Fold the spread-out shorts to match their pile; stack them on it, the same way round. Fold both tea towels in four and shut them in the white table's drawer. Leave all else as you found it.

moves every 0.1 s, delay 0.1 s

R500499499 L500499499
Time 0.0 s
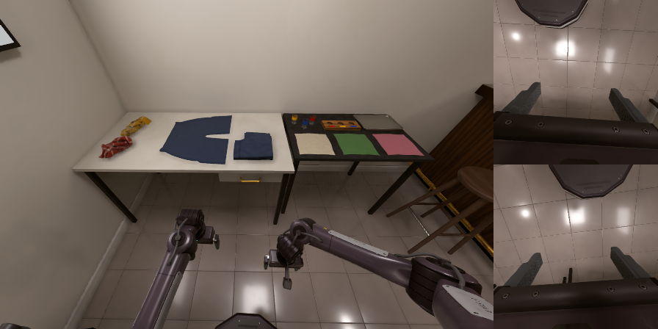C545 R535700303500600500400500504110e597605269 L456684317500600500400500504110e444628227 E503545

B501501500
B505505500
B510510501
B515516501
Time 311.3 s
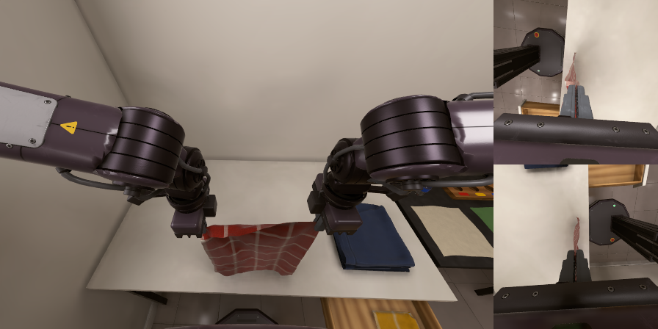C546 R543601297500600500501500400002e609511269 L474604296499600500498500600002e408502275 E500546

hold
hold
hold
hold
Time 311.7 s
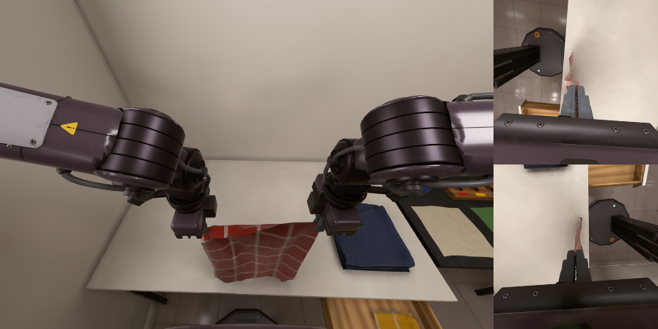C546 R543601296500600500501500400002e609511269 L474604296500600500498500600002e408502275 E500546

hold
hold
hold
hold
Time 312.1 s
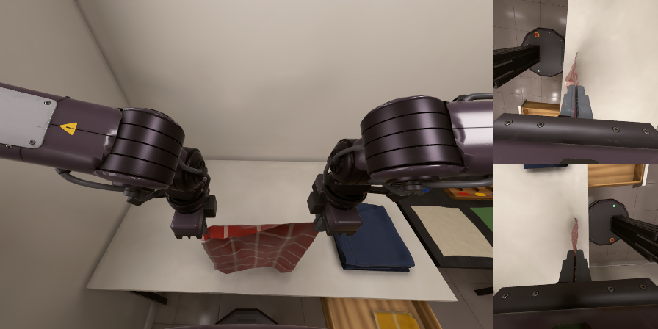C546 R543601296500600500501500400002e609511269 L474604296499600500498500600002e408502275 E500546

hold
hold
hold
hold
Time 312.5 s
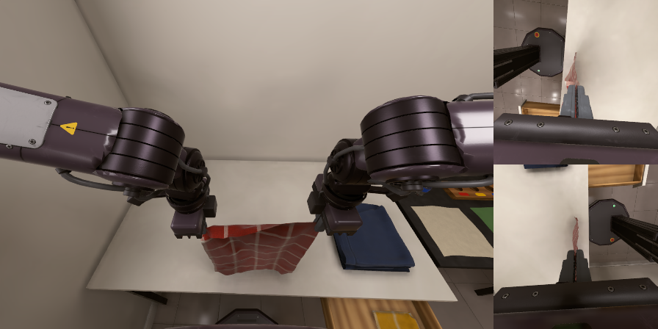C546 R543601296500600500501500400002e609511269 L474604296499600500498500600002e408502275 E500546

hold
hold
hold
hold
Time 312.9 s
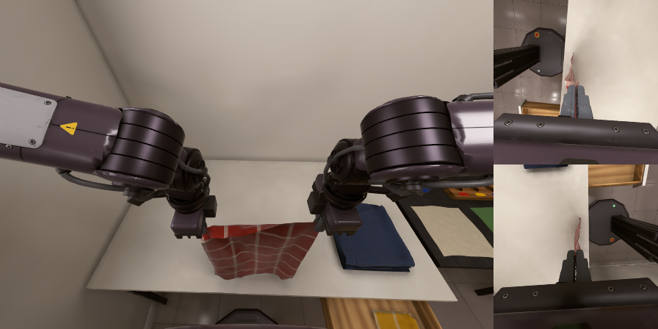C546 R543601296500600500501500400002e609511269 L474604296499600500498500600002e408502275 E500546

hold
hold
hold
hold
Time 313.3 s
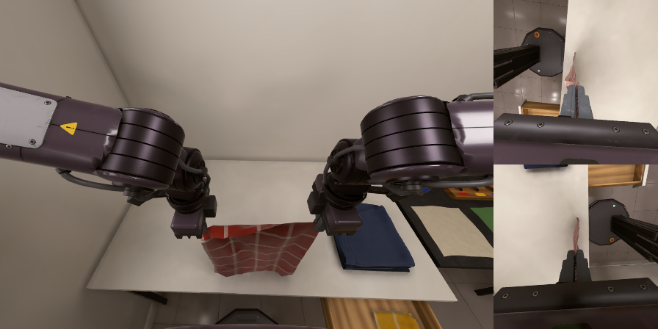C546 R543601296500600500501500400002e609511269 L474604296499600500498500600002e408502275 E500546

hold
hold
hold
hold
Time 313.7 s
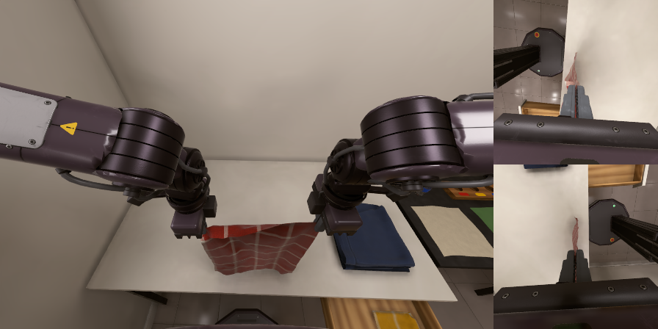C546 R543601296500600500501500400002e609511269 L474604296499600500498500600002e408502275 E500546

hold
hold
hold
hold
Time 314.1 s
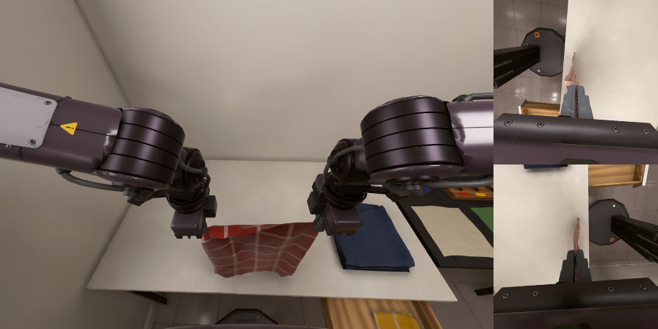C546 R543601296500600500501500400002e609511269 L474604296499600500498500600002e408502275 E500546

hold
hold
hold
hold
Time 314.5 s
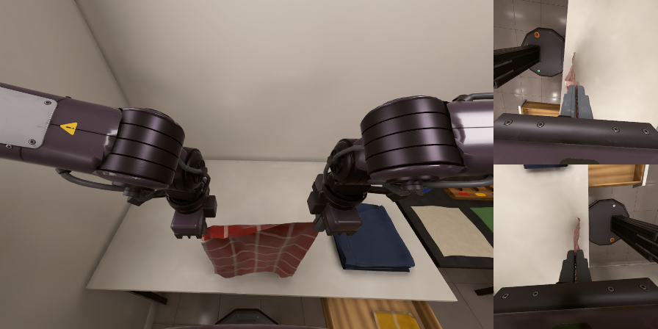C546 R543601296500600500501500400002e609511269 L474604296499600500498500600002e408502275 E500546

hold
hold
hold
hold
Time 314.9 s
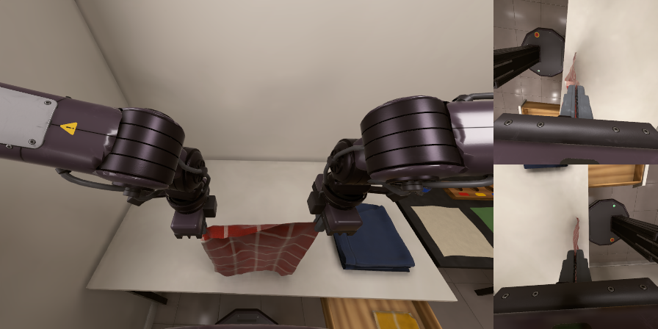C546 R543601296500600500501500400002e609511269 L474604296499600500498500600002e408502275 E500546

hold
hold
R500504500 L500504500
R500508502 L500509502
R500512505 L500512506
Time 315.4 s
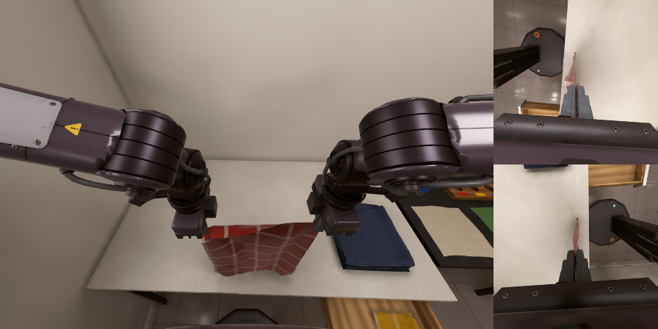C546 R543602297500600500501500400002e609512270 L474605296499600500498500600002e409503276 E500546

R500514508 L500513509
R500512510 L499512510
R500509512 L499509511
R500506513 L500506513
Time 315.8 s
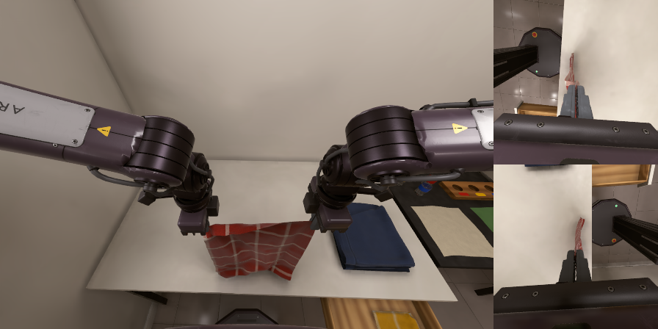C546 R543607300500600500501500400002e608514273 L474610300499600499498501600002e410505280 E500546

R499503514 L500504515
R499502516e492498508 L499503516e506501505
R500503517e492498508 L499503517e507500505
R500503517 L499503517
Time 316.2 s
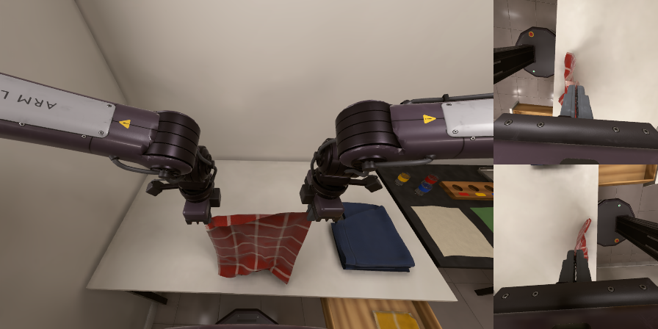C546 R543610308500600500501500400002e606514277 L474613308499600500498500600002e412506283 E500546

R499503517 L500503516
R499503516 L500503516
R500503515 L499503515
R500502512 L499502512
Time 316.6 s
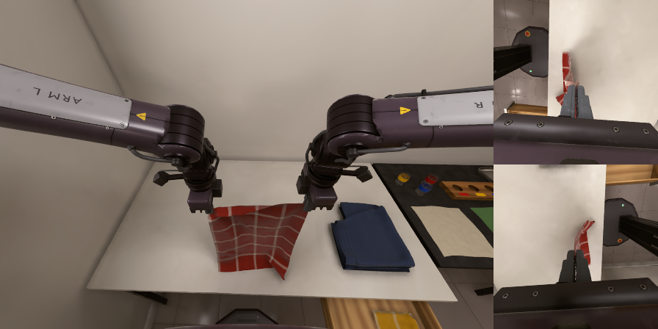C546 R543611316500600500501500400002e603515280 L473615315499600499498501600002e415508285 E500546

R500501508 L500501508e502506506
R500500503 L500500503
hold
R499499498
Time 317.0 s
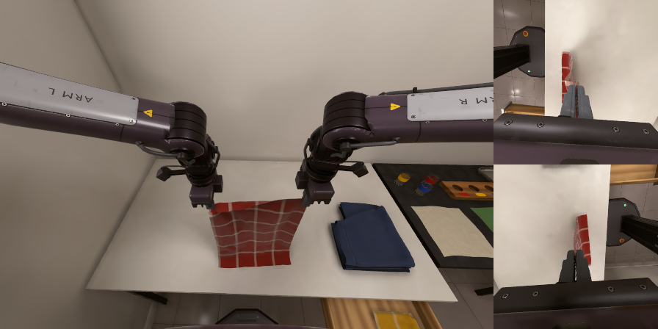C546 R543612319500600500501500400002e601515282 L473616319499600500498500600002e416509286 E500546

hold
hold
hold
hold
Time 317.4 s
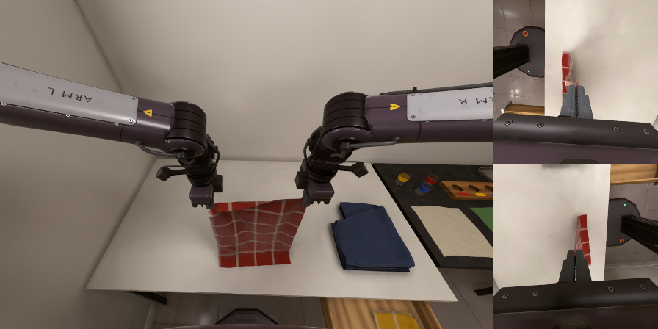C546 R543612320500600500501500400002e601515282 L473615319499600500498500600002e415509287 E500546

hold
hold
hold
hold
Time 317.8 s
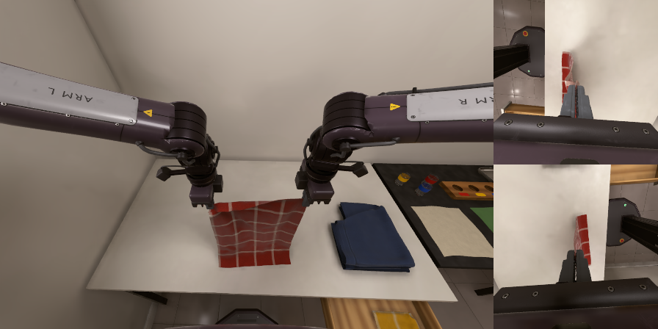C546 R543612319500600500501500400002e601515282 L473615319499600500498500600002e416509287 E500546

hold
hold
hold
hold
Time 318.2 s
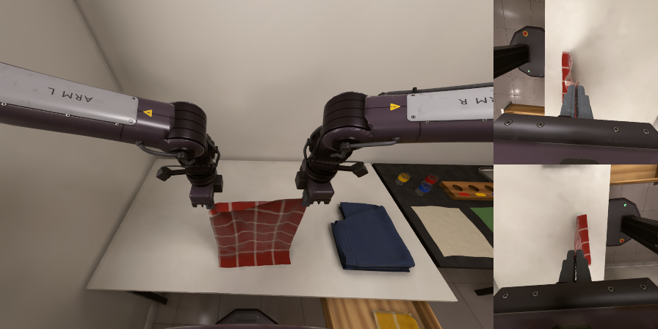C546 R543612320500600500501500400002e601515282 L473615319499600500498500600002e416509287 E500546

hold
hold
hold
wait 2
R500503503501500500500 L499503502501500500500
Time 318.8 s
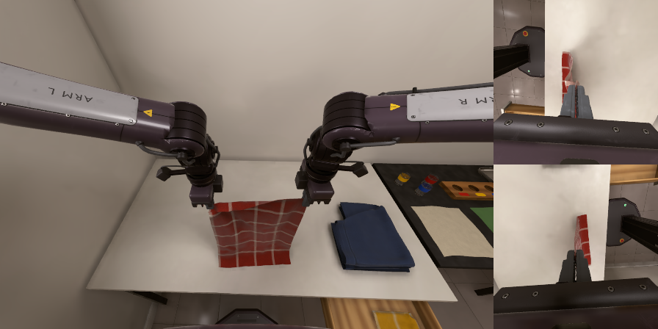C546 R543612320500600500501500400002e601515282 L473615319499600500498500600002e416509287 E500546

R500507507502499500500 L499508506502500500500
R500512512502499500500 L499512511502500500500e501513510
R500515516503499500500e497515512 L499515514503499500500e499519513
R500517518503499500500 L498517516504499500500
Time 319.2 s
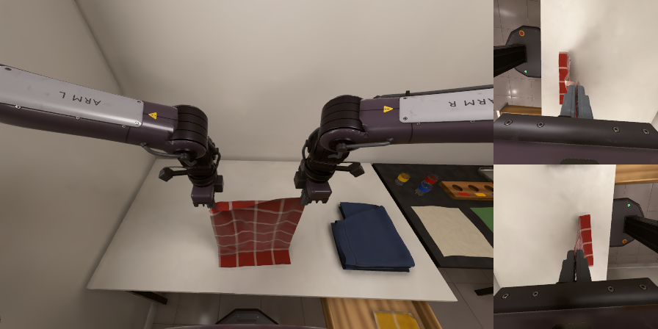C546 R543615323500600502502502400002e600516284 L473619322499600502498498600002e416512289 E500546

R500516517504499500500 L498517515504499500500
R500516516504499500500e497514511 L499516514504499500500e502516511
R499516516504499500500e498519512 L499516514504499500500e500521511
R500516516504499500500 L498516515503499500500
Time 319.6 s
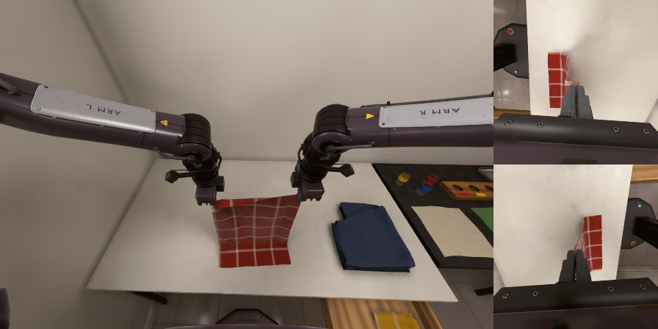C546 R543622330500600506503506400002e599523288 L473625328499600506497494600002e416519293 E500546

R499516517504499500500 L498516516503499500500
R499516517503499500500 L499516516504499500500
R499516517503499500500 L499517515504500500500
R500516516503500500500 L499517515503500500500e503517508
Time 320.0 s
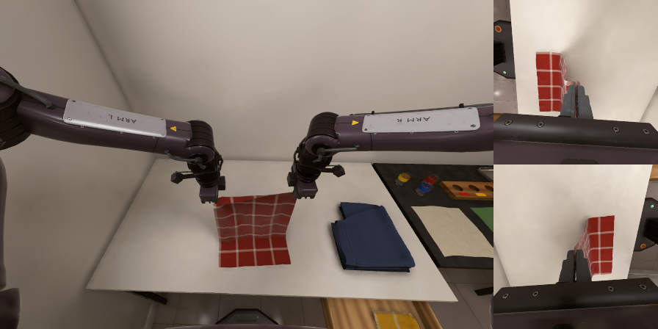C546 R543630339500599512505512401002e597528292 L472634336499599512495488599002e418525297 E500546

R500516516503500501500 L499516515503500500500e501521508
R499516516503500500500 L498516515503500500500
R499516516503500500500 L498516515503500500500
R499516516503500500500 L499517515503500500500
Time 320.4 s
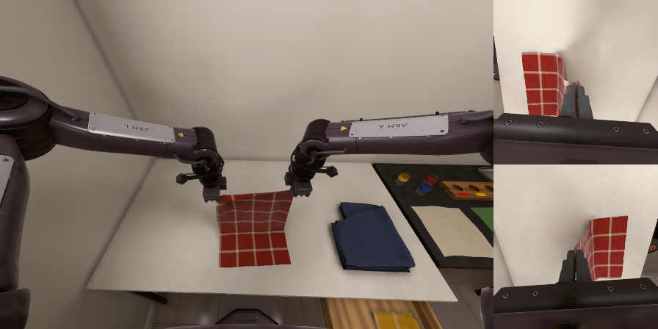C546 R542638347500599516505516401002e594533296 L472641344499599516495484599002e419532300 E500546

R500516516503500500500 L499517516503500500500e507519507
R499516516503500500500e495521508 L499516516503500500500e502523505
R499516516503500500500e497526507 L499516516503500500500e503525505
R499517516503500500500e495524506 L499516515503500500500e504525505
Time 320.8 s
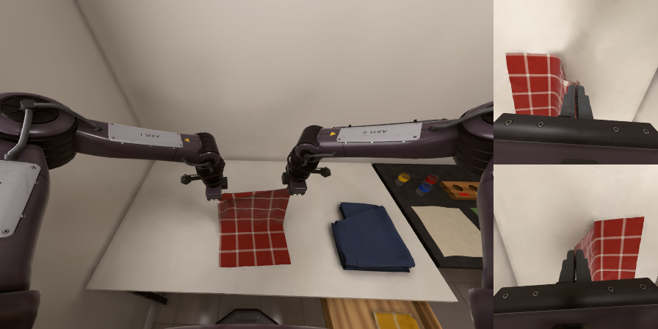C546 R542645354499598519505519402002e591539299 L471649351499598520495480598002e420540302 E500546

R499516516503500500500e492518506 L499516515503500500500
R499516516503500500500 L498517516503500500500
R499516515503500500500 L498516516503500500500e509519504
R499513511503500500500 L499512512e507518503
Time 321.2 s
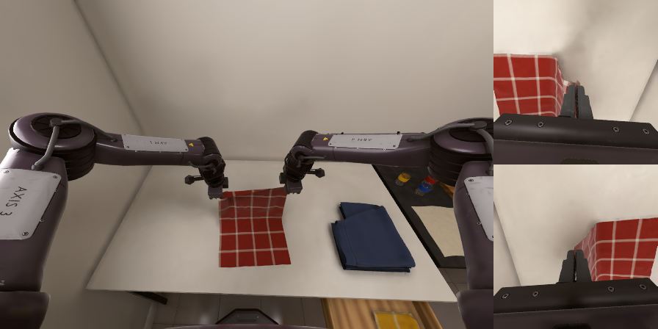C546 R542653362499597523504523403002e589547301 L471657359498597523495477597002e422548304 E500546

R499508508e495507502 L499509508502500500500e505514501
R500503504 Le503510501
L500500499
hold
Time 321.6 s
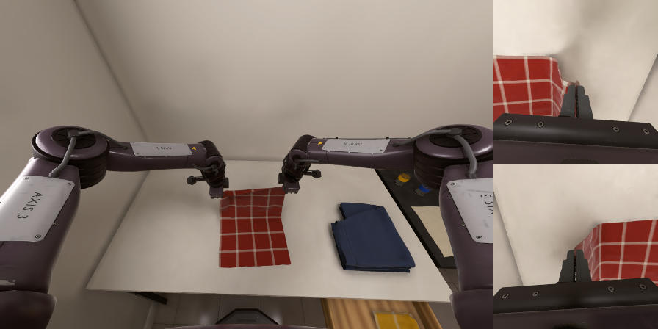C546 R541658366499597526504526403002e586550302 L471662363498597526495474597002e423554304 E500546

hold
hold
R500500499
hold
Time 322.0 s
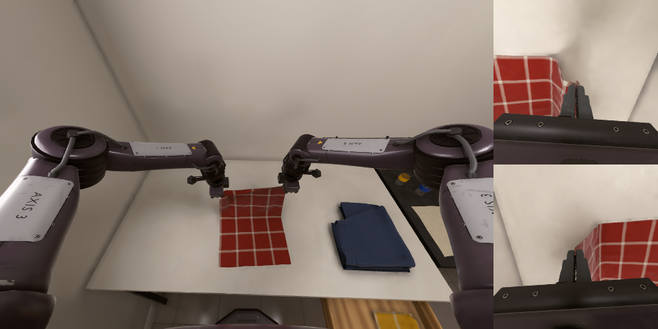C546 R541657366499597526504526403002e586550302 L471661363498597526495474596002e423554304 E500546

L499499499
hold
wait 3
R500501494501500500500 L500501495
R500503489 L500503490
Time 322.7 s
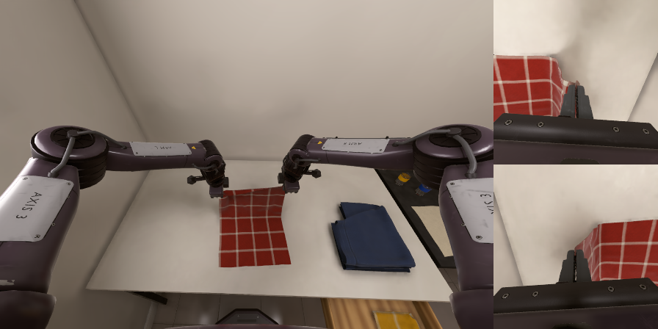C546 R541658366499597526504526403002e586550302 L471661363498597526495474596002e423554304 E500546

R500505484501500500500 L500506485
R501507481502500500500 L501507481
R501509479 L501509480
R500509479501500500500 L500509481
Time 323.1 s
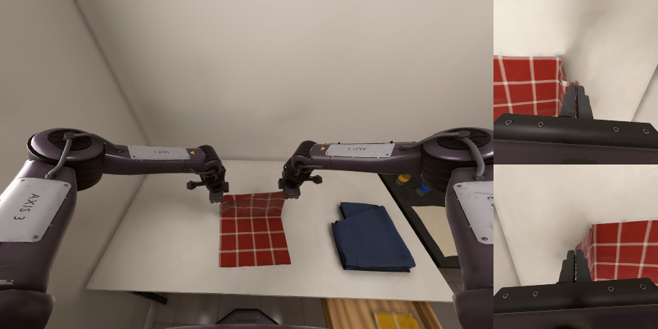C546 R542660361499596527504527404002e590551301 L471664357498597526495474596002e421555303 E500546

R500509480502500500500e511513494 L500509482
R501510481e511513494 L500510482
R501511481502500500500e506509496 L500510482
R500510482e504507497 L500510482
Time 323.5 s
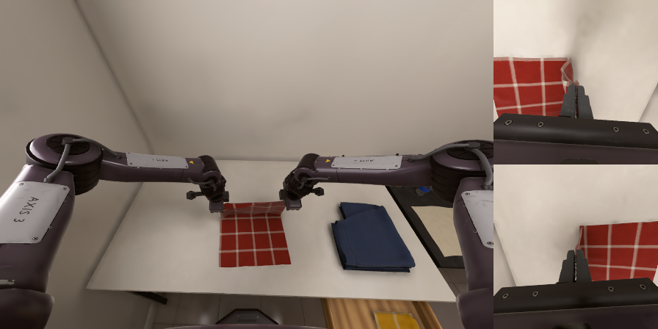C546 R542664353499596529504529404002e595555298 L471668351498597526495474596002e419557303 E500546

R500511482502500500500e505507497 L500510483
R500512482503500500500e505507497 L500511484
R501512482504500500500e503507497 L500512484
R501512483504500500500e504507497 L500511484
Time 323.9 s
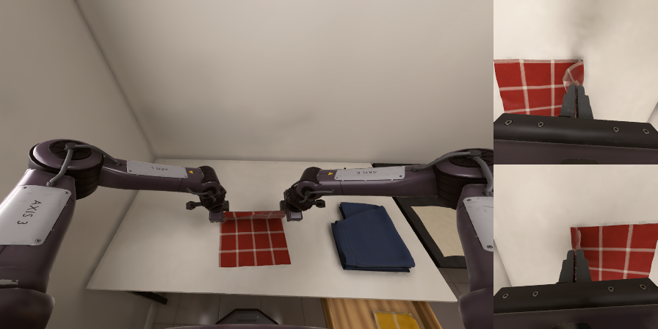C546 R542670345499595533504533406002e598558297 L472673343498597526495474596002e418560302 E500546

R501513483503500500500e506514494 L501512484
R500513484503499501500e508518491 L501513484
R500514484504499500500 L500512484
R501514484504500500500 L500512485
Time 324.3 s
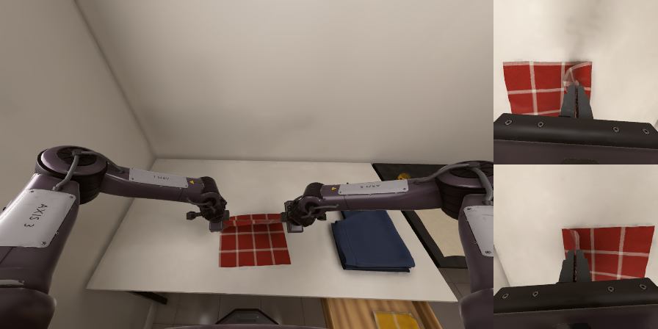C546 R543676338498593537504538407002e601563294 L472679337498597526495474596002e418563302 E500546

R500514484503500500500e504514493 L500513485e497516496
R500514485503500500500e506517490 L500512486e496516496
R500514484504500500500e505515492 L499512486
R500514484504500500500e504515492 L500512486
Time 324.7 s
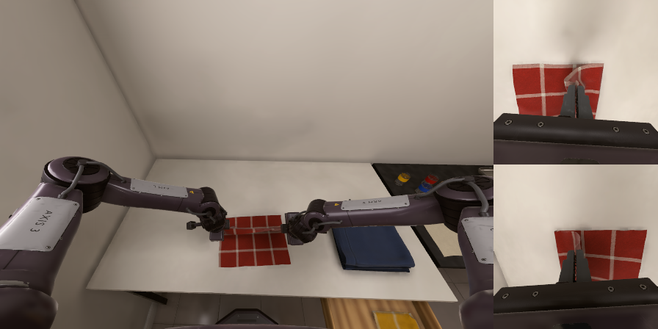C546 R543682332498591541505541409002e603570290 L472684331498597526495474597002e417569300 E500546

R501514485504500500500e504515491 L500512486
R501514485504500500500e503513492 L500512486
R501514485504500500500e502514492 L500512487
R500514486505500501500e502515491 L500512487e499514495
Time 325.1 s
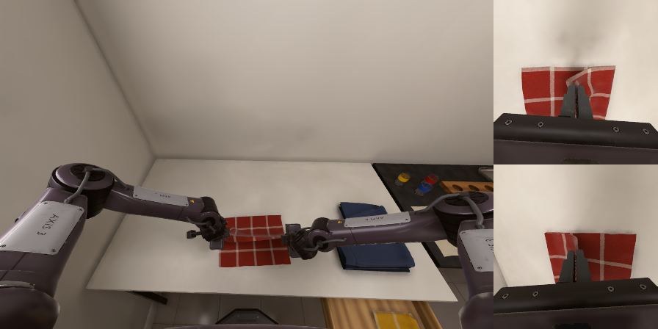C546 R543689325498588547504547412002e605576287 L473690325498597526495474596002e417572299 E500546

R500515485505500501500e501516491 L500512487e496517492
R500514486504500500500e499516491 L499512487e498514494
R500511488503500500500e499513493 L499510490
R500508492503500500500e498509496 L500506493
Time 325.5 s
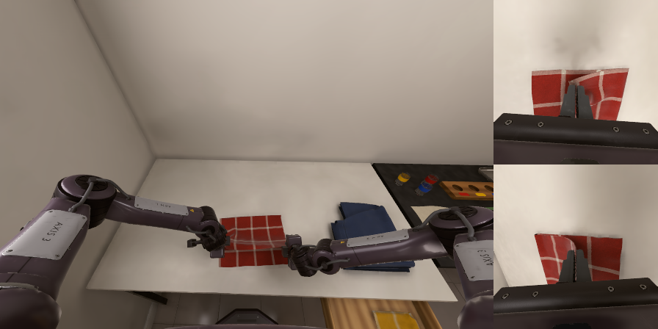C546 R544696319498585552504552415002e606583283 L473696320498597526495474596002e416578297 E500546

R500504495e499505498 L500503496
hold
hold
hold
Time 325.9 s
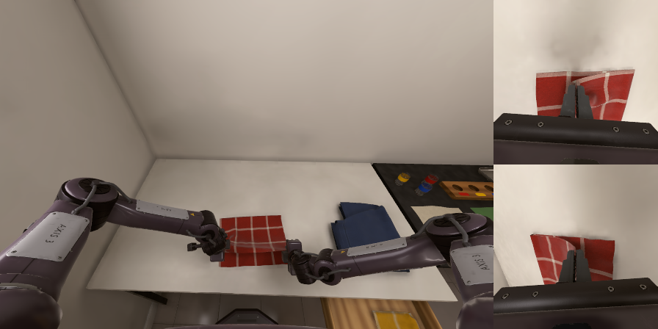C546 R544698317497584554504555416002e605585281 L473698318498597526495474596002e417580297 E500546

hold
hold
L499499500
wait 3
R500501498 L499501497
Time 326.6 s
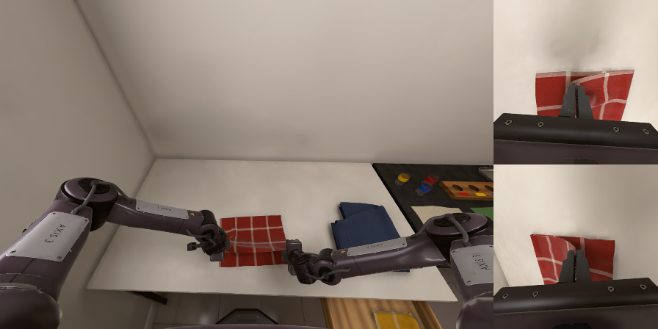C546 R544698317497584554504555416002e605585281 L473698318498597526495474596002e417579297 E500546

R500504496e500505496 L499503495501500500500
R501506493501500500500e500508494 L499506493
R502507492e500508494 L500507492502500500500
R502508492502500500500e499509494 L500508491
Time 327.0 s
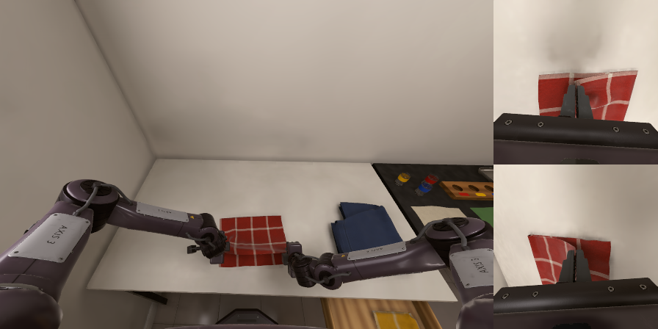C546 R544700316497583555504555417002e605587280 L473700316498596527495473596002e417581296 E500546

R501508492e498509495 L500508491502500500500e499510494
R501508491e498509495 L499508492502500500500e496512492
R501508492501500500500e498509495 L498508491502500500500e497511493
R501507493e498508494 L499506493502500500500e500507496
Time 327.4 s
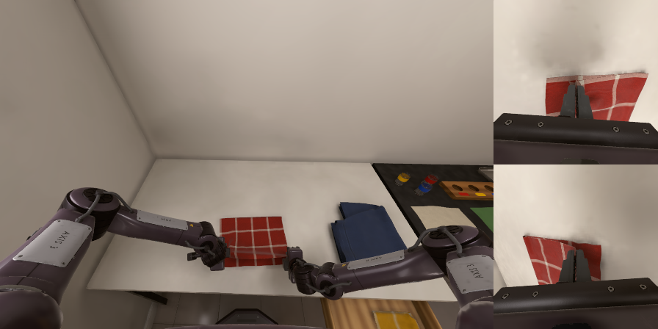C546 R545704313497583556504556417002e605590278 L473704313498596529495471595002e416585294 E500546

R501504495501500500500e499506495 L499504495e501504498
Re500504497 L500503497
hold
L499499500
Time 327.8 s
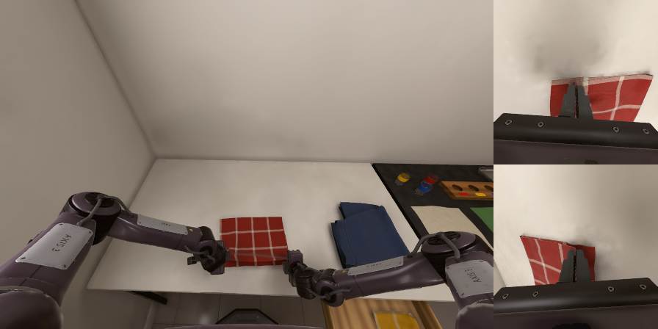C546 R545706311497582557504557418002e605593276 L473706311498595531495469595002e416587293 E500546

R500500499
hold
hold
R500499498500500499522 L499499498500500500522
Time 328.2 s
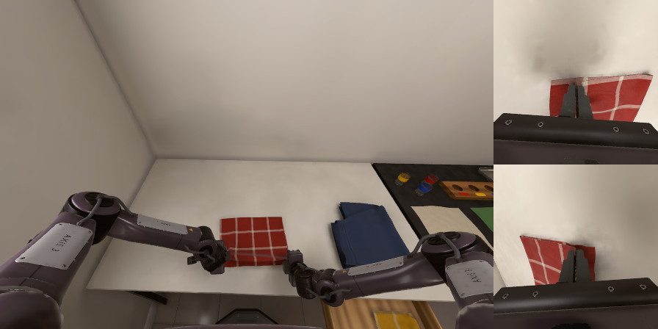C546 R545706311497582557504557418002e605593276 L473705312498595531495469595002e416587293 E500546

R500499497499500499500
R500499496 L499499497
R501499496499500500500
R499499496498500500500 L501499497
